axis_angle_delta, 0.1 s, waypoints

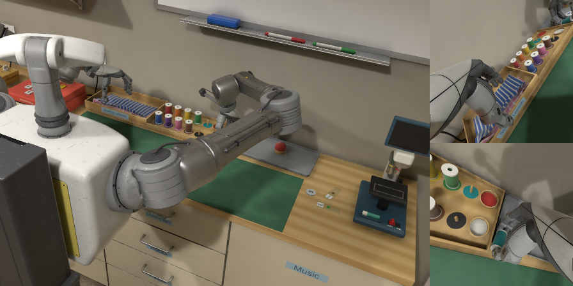R 696 -141 33, -31 8 -95, 92 -24 -32, 40, tips 14 24 134, 25 80 135, 7 80 135, -11 76 131. L 656 288 118, 12 -6 -99, -88 46 -14, 77, tips 11 -4 134, 25 -97 135, 6 -98 135, -12 -98 131. Base. Camera -465 -562 851, 77 30 -56, 40 -91 7

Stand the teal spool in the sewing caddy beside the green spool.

right position: 0.0 0.0 0.2; rotation: 0.50 -0.86 -0.01 0.2; gripper: 2.5; thumb: 0.0 1.1 -0.2; index: 0.0 -0.8 -0.1; middle: 0.0 -0.6 -0.1; ring: 0.0 -0.2 0.0
left position: 0.0 0.0 0.0; rotation: -0.01 -0.03 1.00 0.6; gripper: 7.7; thumb: 0.0 -0.1 -0.1; index: 0.0 0.0 0.0; middle: 0.0 0.1 0.0; ring: 0.0 0.1 0.0
base: 0.0 -0.1 0.0
